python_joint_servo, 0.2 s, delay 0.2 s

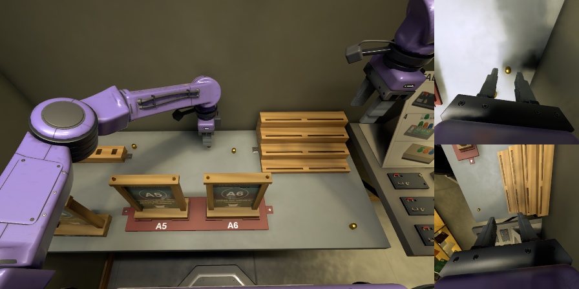R joints 156 58 33 103 85 107 -95, 469 -347 302, 0 0 -100, 100 0 0, 46. L joints 93 7 66 62 -50 -85 -15, 580 25 56, -1 0 -100, 100 -1 -1, 38. Torso joints 730. Head -1 54. Camera 124 -2 655, 58 -1 -81, -2 -100 0
right.servo_j([2.718, 1.010, 0.580, 1.802, 1.487, 1.865, -1.661])
right.gripper.move(0.046)
left.servo_j([1.625, 0.125, 1.148, 1.078, -0.880, -1.477, -0.257])
left.gripper.move(0.038)
torso.move(0.730)
head.move(-0.016, 0.951)

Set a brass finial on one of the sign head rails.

left.servo_j([1.609, 0.108, 1.146, 1.046, -0.894, -1.460, -0.271])
